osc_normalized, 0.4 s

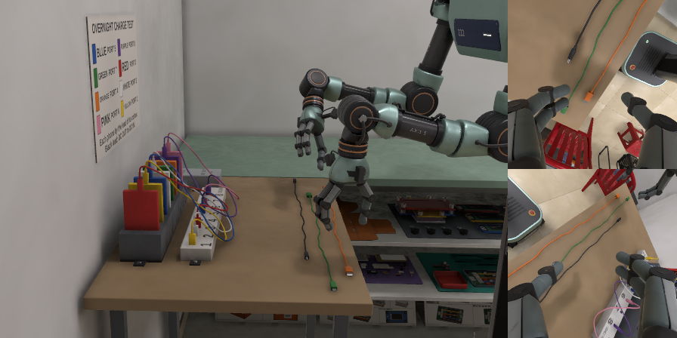R 489 -120 1014, 11 64 -76, 60 56 57, 77, tips 0 -52 145, 12 42 147, -12 42 147. L 483 221 962, 6 -4 -100, -94 -34 -4, 75, tips 0 52 146, 12 -38 140, -12 -42 144. Base. Camera 782 1339 1398, -9 -96 -27, -100 9 1

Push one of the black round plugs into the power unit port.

[0.145, 0.013, 0.055, 0.037, 0.016, 0.027, 0.27, 0.000, 0.069, 0.000, 0.000, -0.090, 0.000, 0.000, -0.089, 0.000, 0.142, -0.067, -0.073, 0.030, 0.031, -0.073, 0.32, 0.000, -0.078, -0.073, 0.000, 0.095, -0.020, 0.000, 0.097, -0.058, 0.000, 0.000, 0.000]
